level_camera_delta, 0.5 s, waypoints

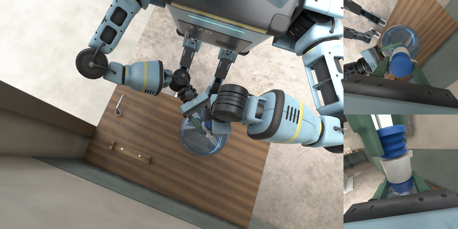R 137 731 132, 53 13 -84, -84 -2 -54, 58. L 136 647 134, 0 100 0, 0 0 -100, 59. Base. Camera 1053, 0 97 24, 100 0 0

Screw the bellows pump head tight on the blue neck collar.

R500502500500500500490 L501501500499487500504 B500500500
